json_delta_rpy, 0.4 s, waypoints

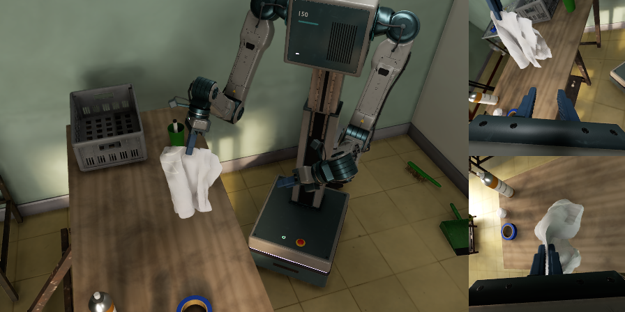R 627 -311 345, 47 -10 -88, -74 -58 -33, 4. L 621 19 309, 0 -77 -64, -70 46 -55, 36. Camera 1558 217 1298, -68 -27 -68, -37 93 0

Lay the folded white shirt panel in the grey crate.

{"right": {"position": {"x": -51.3, "y": -138.2, "z": 66.4}, "rotation": {"roll": -8.9, "pitch": 2.6, "yaw": 8.6}, "grip": 0.06}, "left": {"position": {"x": -0.4, "y": -1.1, "z": 0.3}}}
